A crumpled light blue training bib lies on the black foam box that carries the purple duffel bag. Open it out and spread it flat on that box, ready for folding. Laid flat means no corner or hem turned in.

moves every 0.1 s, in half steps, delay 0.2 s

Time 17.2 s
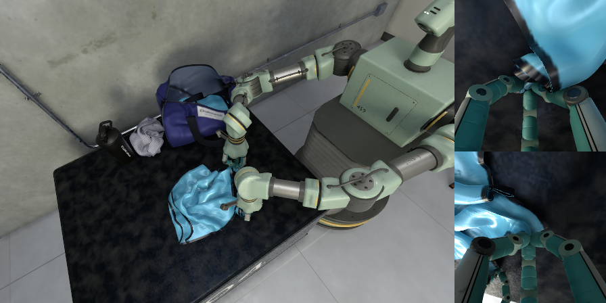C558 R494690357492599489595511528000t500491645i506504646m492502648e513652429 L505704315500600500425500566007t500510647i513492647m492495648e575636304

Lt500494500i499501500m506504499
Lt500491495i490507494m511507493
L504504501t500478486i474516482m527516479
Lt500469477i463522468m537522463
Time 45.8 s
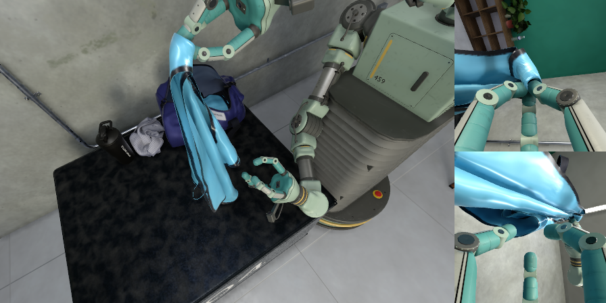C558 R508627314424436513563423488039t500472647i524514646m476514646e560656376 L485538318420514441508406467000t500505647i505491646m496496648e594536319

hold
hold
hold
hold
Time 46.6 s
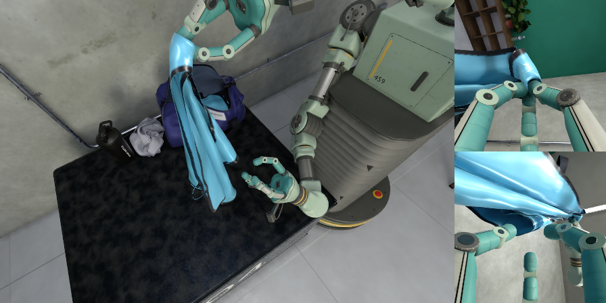C558 R508627314424436513563423488039t500472647i524514646m476514646e560656376 L485538318420514441508406467000t500505647i505491646m496496648e594536319

hold
hold
hold
hold
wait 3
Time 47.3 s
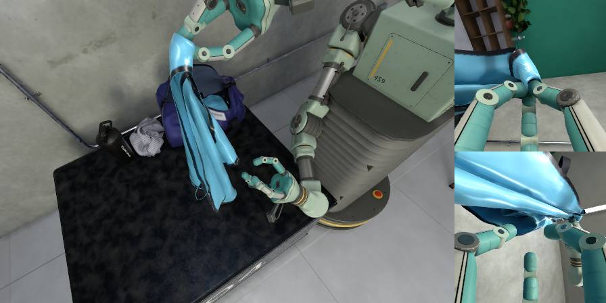C558 R508627314424436513563423488039t500472647i524514646m476514646e560656376 L485538318420514441508406467000t500505647i505491646m496496648e594536319

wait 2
R491480506
R481464508
R473452510e464478505
R474448512e462478506
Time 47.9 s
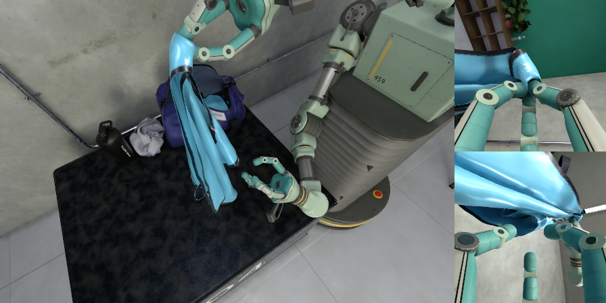C558 R508626314424436513563423488039t500472647i524514646m476514646e560656376 L485538318420514441508406467000t500505647i505491646m496496648e594536319

R476448513e463478508
R481450514e465482509
R482452514
R485452515
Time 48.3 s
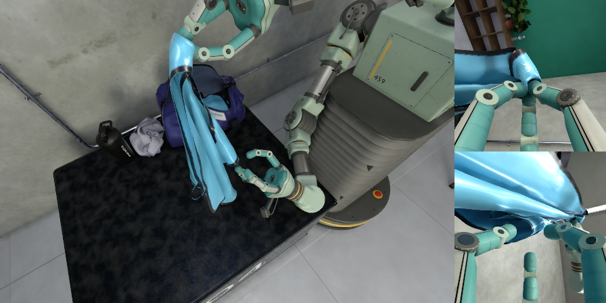C558 R503619315424436513563423488039t500472647i524514646m476514646e554653378 L485538318420514441508406467000t500505647i505491646m496496648e594536319

R485454515
R485456515
R485456515
R487458515
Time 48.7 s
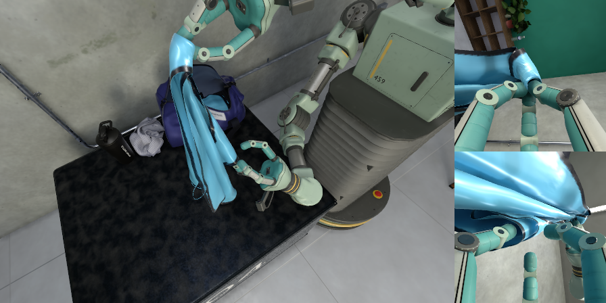C558 R500611318424436513563423488039t500472647i524514646m476514646e549651380 L485538318420514441508406467000t500505647i505491646m496496648e594536319

R492468512
hold
hold
hold
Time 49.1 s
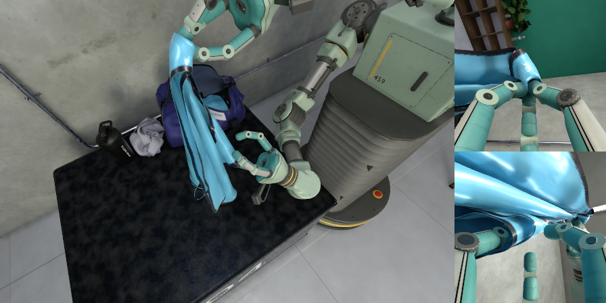C558 R498605320424436513563423488039t500472647i524514646m476514646e545649382 L485538318420514441508406467000t500505647i505491646m496496648e594536319

hold
R498496502t500505500i496498500m504498500
R496496503
R495496503t500505500m504498500
R495496503t500505500i496498500m504498500
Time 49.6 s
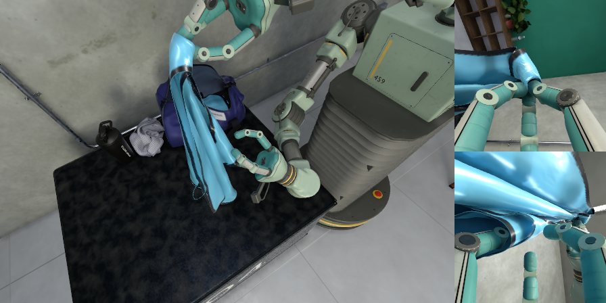C558 R497604320424436513563423488035t500474647i522513646m478513646e545649382 L485538318420514441508406467000t500505647i505491646m496496648e594536319

R495496503t500505500i496498500m504498500
R495496503t500505500i496498500m504497500
R496496503t500505500i496498500m504497500
R496496503t500505500i496498500m504497500
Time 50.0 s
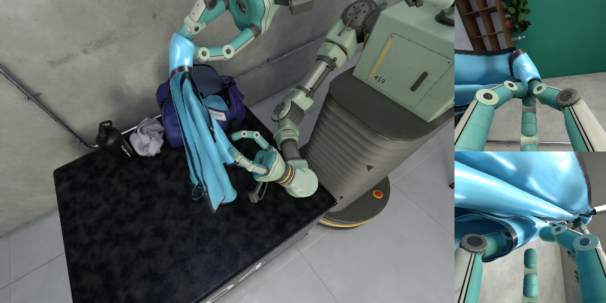C558 R496604320424436513563423488024t500481647i518511646m483511646e544648383 L485538318420514441508406467000t500505647i505491646m496496648e594536319

Rt500505500i496498500m504498500
Rt500505500i496497500m504498500
R500496502t500505500i496497500m504498500
Rt500505500i496497500m504497500
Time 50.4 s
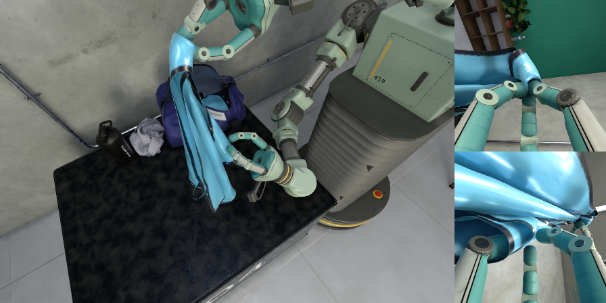C558 R495604321424436513563423488013t500487647i514508646m487508647e544648383 L485538318420514441508406467000t500505647i505491646m496496648e594536319

Rt500505500i496498500m504497500
Rt500505500i496498500m505497500
Rt500506500i495497500m505497500
Rt500507499i494496499m506496499
